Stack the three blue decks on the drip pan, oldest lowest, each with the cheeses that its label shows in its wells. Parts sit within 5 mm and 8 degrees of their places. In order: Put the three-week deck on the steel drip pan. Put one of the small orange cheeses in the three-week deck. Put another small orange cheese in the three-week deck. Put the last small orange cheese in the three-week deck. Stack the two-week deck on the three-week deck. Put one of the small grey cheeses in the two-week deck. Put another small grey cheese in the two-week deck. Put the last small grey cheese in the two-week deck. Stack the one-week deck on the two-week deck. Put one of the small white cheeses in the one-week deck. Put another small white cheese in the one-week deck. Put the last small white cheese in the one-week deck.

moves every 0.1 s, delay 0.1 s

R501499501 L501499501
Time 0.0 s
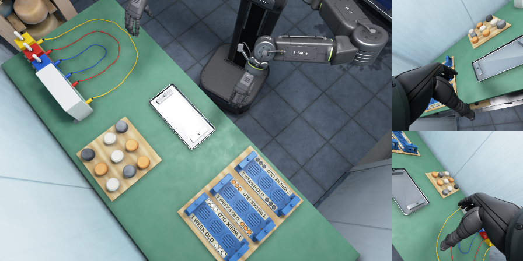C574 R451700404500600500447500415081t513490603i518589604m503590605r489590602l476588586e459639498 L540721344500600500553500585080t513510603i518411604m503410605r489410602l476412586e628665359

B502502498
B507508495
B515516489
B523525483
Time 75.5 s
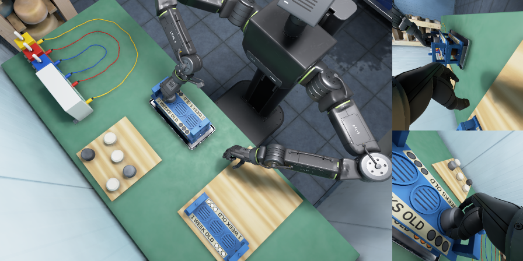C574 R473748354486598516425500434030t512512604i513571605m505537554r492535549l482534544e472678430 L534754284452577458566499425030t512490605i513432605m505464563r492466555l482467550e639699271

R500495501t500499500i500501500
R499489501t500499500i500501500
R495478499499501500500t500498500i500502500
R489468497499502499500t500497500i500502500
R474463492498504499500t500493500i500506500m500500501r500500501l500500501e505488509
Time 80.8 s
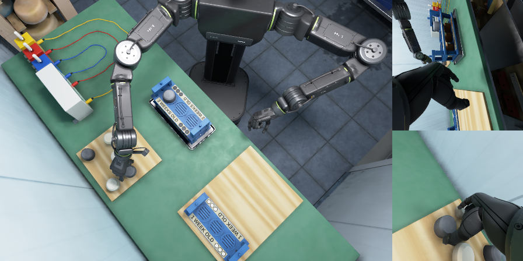C574 R430760276500600500456500410048t512498604i513581605m505536562r492534555l482532550e439699371 L564754317489577437598499482030t512490605i513432605m505464563r492466555l482467550e654699372

hold
hold
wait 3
R501503502t500505500i500495500
R501507503
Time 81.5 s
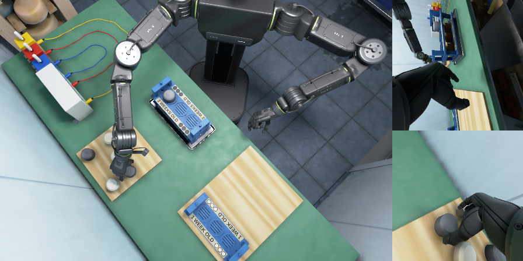C574 R430762276500600500456500410048t512498604i513580605m505536562r492534555l482532550e439700371 L564754317489577437598499482030t512490605i513432605m505464563r492466555l482467550e654699372

R501514503499501501500t500505500
R500519504t500504500i500495500
R500519503t500504500i500495500
R500515502t500504500i500495500
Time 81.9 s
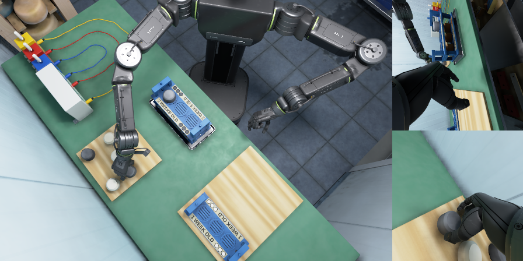C574 R430766276500600500455499411038t512504604i513574605m505536562r492534555l482532550e438702371 L564754317489577437598499482030t512490605i513432605m505464563r492466555l482467550e654699372

R500509502t500503500i500495500
Rt500503500i500495500
Rt500503500i500495500
Rt500501500i500498500
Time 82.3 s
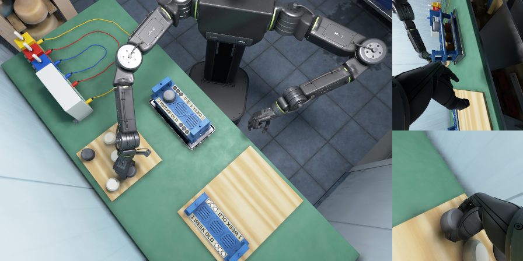C574 R430770277499600499455499411033t512507604i513569605m505536562r492534555l482532550e439704370 L564754317489577437598499482030t512490605i513432605m505464563r492466555l482467550e654699372

Rt501506500i501494500m500500499r500500499l500501498
Rt501507500i501493500m500500497r500500497l501500498
R500499501t501509499i501492499
Rm500500497l501500498
R500497501m500500497r500500498
R500492501t500508500r500500498l500500498
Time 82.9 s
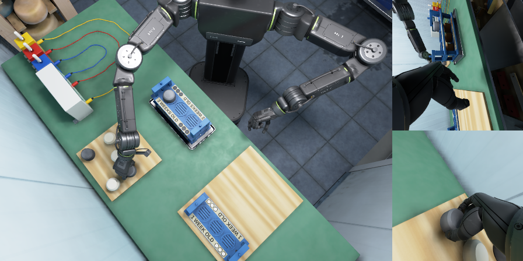C574 R430770277499600499455499411031t513508604i513568605m505537559r492534553l483533548e439704370 L564754317489577437598499482030t512490605i513432605m505464563r492466555l482467550e654699372

R502484504m500500497r500500498l500500498
R506476509500501500500
R514471519500504500500m500500498r500501498l500501498e486473513
R524470530500507500500e483467517
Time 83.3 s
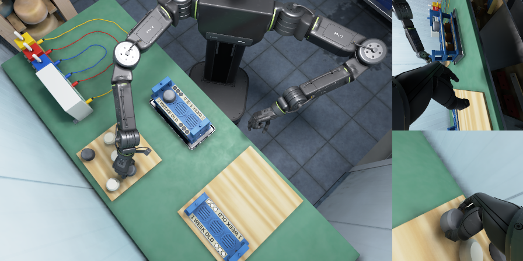C574 R431765278499600499455499411031t513508605i513568605m505537556r492534550l482533546e437701372 L564754317489577437598499482030t512490605i513432605m505464563r492466555l482467550e654699372

R532472540500509500500e482466520
R537475547501510500500e483471521
R539476550501511499500m500501499r499501499l500501499e486474520
R540477551501511499500e490476517
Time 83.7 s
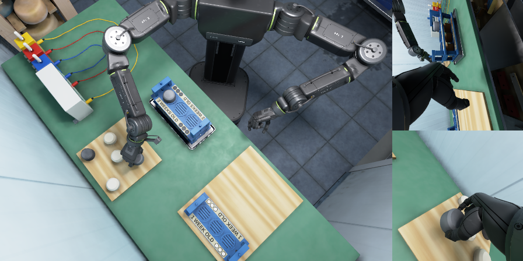C574 R441756290499600499446499416031t513508605i513568605m505537555r492534549l482534544e431690378 L564754317489577437598499482030t512490605i513432605m505464563r492466555l482467550e654699373

R540477551501511499500
R540477550501511500500
R541477550501511500500e503476507
R541478550501511500500e512465503
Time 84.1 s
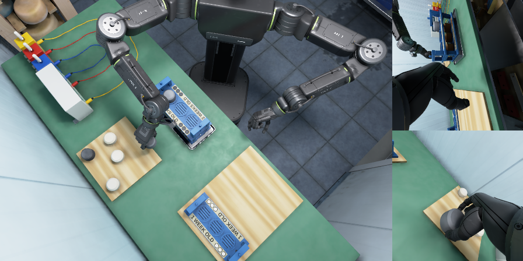C574 R453749304500600499437499422032t513508605i513568605m505538554r491535548l482535544e428683384 L564754317489577437598499482030t512490605i513432605m505464563r492466555l482467550e654699372

R542480551501511500500e522454501
R541483552501512500500e530448500
R541486553501512500500e538446500
R541488552501512500500e546445500
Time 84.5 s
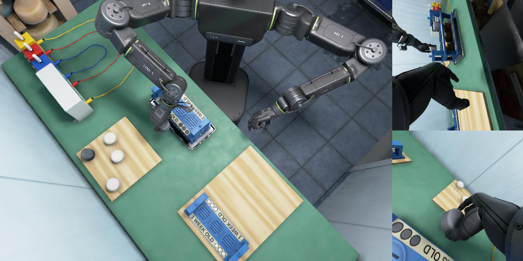C574 R469742321500600499427499432032t513508605i513568605m505538554r491535548l482535544e433670385 L564754317489577437598499482030t512490605i513432605m505464563r492466555l482467550e654699372

R538492549501512500500e548453499
R533498544501511500500e548462498
R524505534501508500500e540475496
R515510522501505500500e528487494
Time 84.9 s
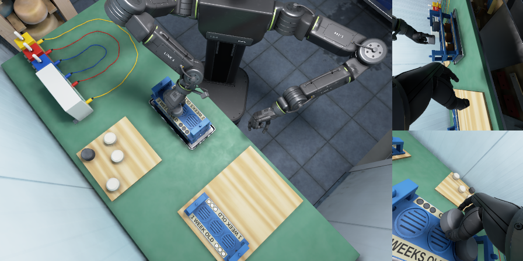C574 R481740336499600498419499442032t513508605i513568605m505538554r491535548l482535544e447654385 L564754317489577437598499482030t512490605i513432605m505464563r492466555l482467550e654699372

R507510511
R502507505
hold
hold
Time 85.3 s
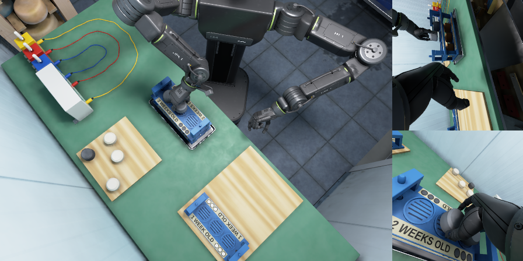C574 R484743340499600499417499444032t513508605i513568605m505538554r491535548l482535544e454651383 L564754317489577437598499482030t512490605i513432605m505464563r492466555l482467550e654699372

hold
R500504501
R499509501
R499513501
R499514501
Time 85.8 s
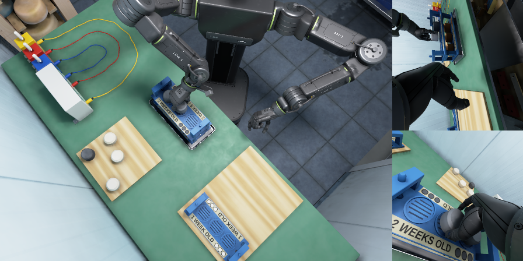C574 R484745340499600499417499444032t513508605i513568605m505538554r491535548l482535544e455652382 L564754317489577437598499482030t512490605i513432605m505464563r492466555l482467550e654699372

hold
R499505502
hold
hold
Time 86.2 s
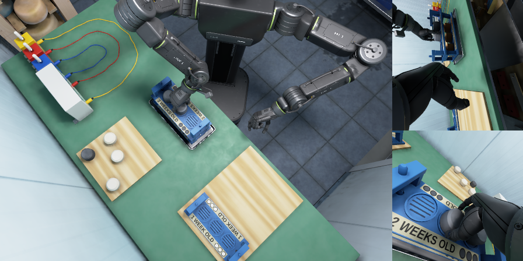C574 R484748340499600500417499444032t513508605i513568605m505538554r491535548l482535544e455653380 L564754317489577437598499482030t512490605i513432605m505464563r492466555l482467550e654699372

R499500501
hold
Rt500504500i500496500
R499499501t500501500i500501500
R499497501t500499500
R499492501t500498500i500502500
R496485500t500497500i500502500
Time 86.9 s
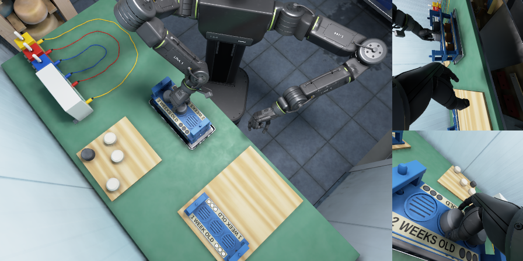C574 R484748340500600500417499444034t513508605i513570605m505538554r491535548l482535544e455653380 L564754317489577437598499482030t512490605i513432605m505464563r492466555l482467550e654699372

R491475497t500497500i500503500
R479473492499500499500t500492500i500509500m500499503r500499502l500500501
R464478485t500492500i500509500m500500505r501498503l500500503e472497525
R451488479498500498500t500495500m500500505r500499505l500499503e467504523
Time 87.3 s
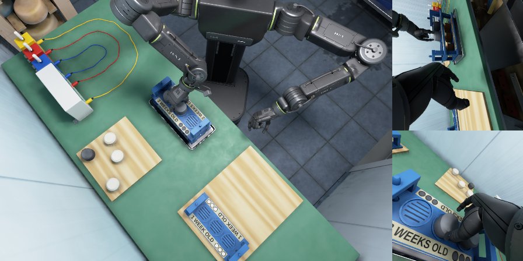C574 R482742339500600499417499444039t513504605i513574605m505537554r491535549l482535544e452651385 L564754317489577437598500482030t512490605i513432605m505464563r492466555l482467550e654699372

R442496474t500498500m500500505e464512520
R439503472497500499500m500499504r500500503l501498503e459523516
R437508472497500499500e457532514
R438512473497501499500r500500502l501499502e458538512
